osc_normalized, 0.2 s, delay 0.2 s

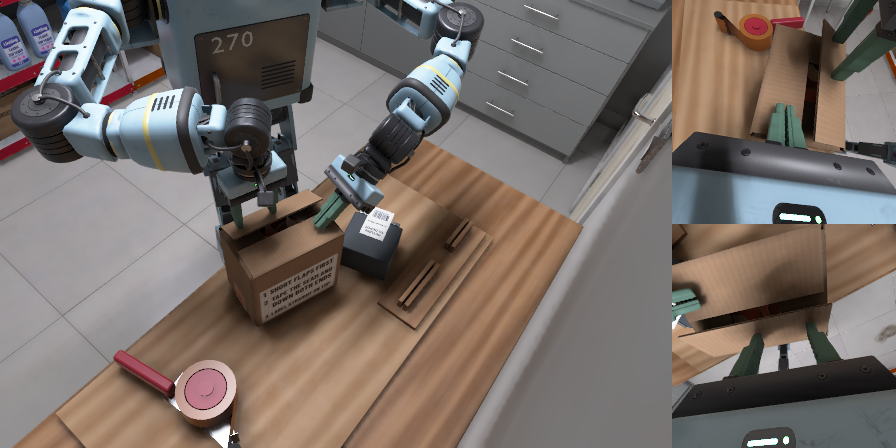R 457 -153 236, 0 -1 -100, 12 -99 1, 60. L 513 -40 221, 8 -71 -70, -99 -11 -1, 2. Base. Camera 1008 -331 938, -52 34 -78, 46 88 8

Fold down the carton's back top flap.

[0.010, 0.003, -0.020, 0.000, 0.000, 0.000, -0.09, -0.120, -0.014, 0.010, 0.003, 0.006, -0.001, 0.24, 0.000, 0.000, 0.000]
